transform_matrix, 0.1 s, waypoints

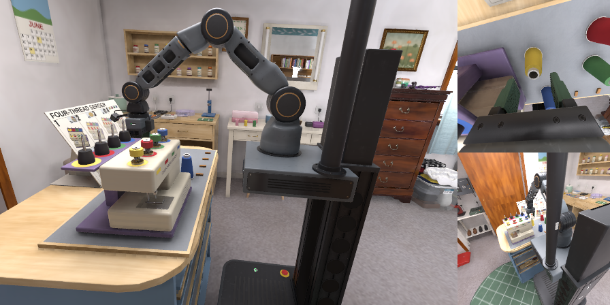R 561 3 151, -2 0 -100, 4 -100 0, 56. Base. Camera 179 744 406, 8 -94 -33, -99 -10 5
matrix: 0.999 0.041 -0.019 0.561 0.041 -0.999 0.000 0.003 -0.019 -0.001 -1.000 0.151; gripper: 0.056
base: 0.000 0.000 0.000

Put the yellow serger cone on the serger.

matrix: 0.998 0.058 -0.001 0.562 0.058 -0.998 -0.002 0.003 -0.001 0.002 -1.000 0.134
base: 0.000 0.000 -0.001
